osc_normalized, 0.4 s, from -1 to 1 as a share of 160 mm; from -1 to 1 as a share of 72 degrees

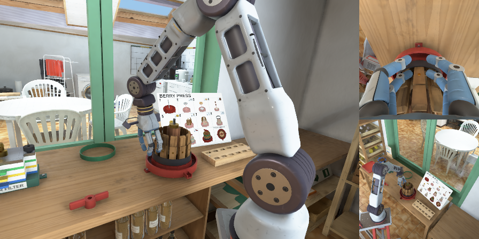R 615 -322 98, -15 -10 -98, 57 -82 0, 30, tips 19 -23 146, 18 23 146, -18 23 146, -18 -23 146. Camera 498 414 437, 2 -96 -28, -100 -4 7

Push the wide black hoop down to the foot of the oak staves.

[-0.002, 0.001, -0.146, 0.000, 0.000, 0.000, 0.52, 0.000, 0.000, 0.000, 0.000, 0.000, 0.000, 0.000, 0.000, 0.000, 0.000, 0.000, 0.000]
